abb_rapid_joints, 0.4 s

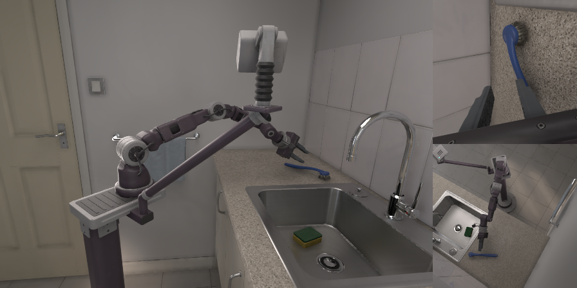R joints 16 67 -17 48 34 10 66, 790 -331 1004, 76 -36 -55, -53 15 -83, 37. Camera -315 -684 1359, 76 60 -27, 62 -78 2
MoveAbsJ [15.7,67.1,-17.0,47.9,34.0,10.5,66.0], vmax, fine, tool0;
g_MoveTo 37.4;

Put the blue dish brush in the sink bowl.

MoveAbsJ [17.9,71.3,-12.6,44.7,33.3,5.9,61.4], vmax, fine, tool0;
g_MoveTo 40.4;
